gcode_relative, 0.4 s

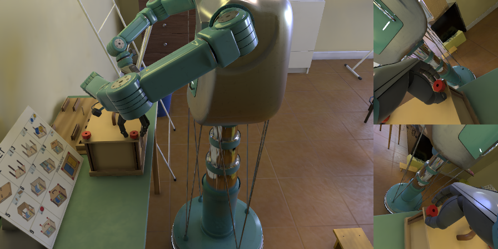R 342 -168 930, 0 0 -100, -74 68 0, 40, tips 15 19 124, 24 74 125, 7 75 125. L 344 101 930, 0 0 -100, 98 18 0, 40, tips 15 -19 124, 24 -74 125, 6 -75 125. Base. Camera 185 1014 1597, -3 -82 -57, -100 4 -1

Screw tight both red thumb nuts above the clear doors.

T1 G91 G1 X0.0 Y0.0 Z-0.2 A-0.1 B0.1 C41.1 S41.1
T2 G91 G1 X0.7 Y0.2 Z-0.1 A0.1 B-0.1 C41.1 S40.5
